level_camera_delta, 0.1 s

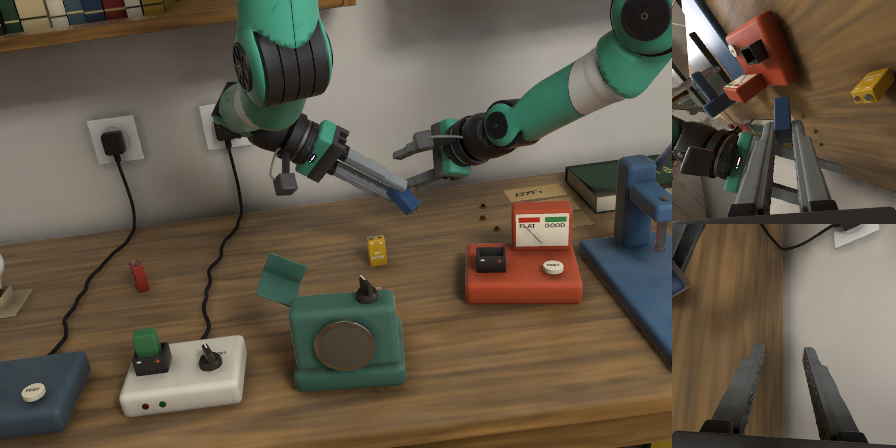R 57 412 1018, -58 47 67, 5 -80 60, 40. L 36 391 900, 80 59 4, -55 72 43, 16. Base. Camera 522, -5 44 90, 99 12 0

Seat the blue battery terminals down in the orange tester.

R522518526473502492500 L547506462528540516484 B500500500
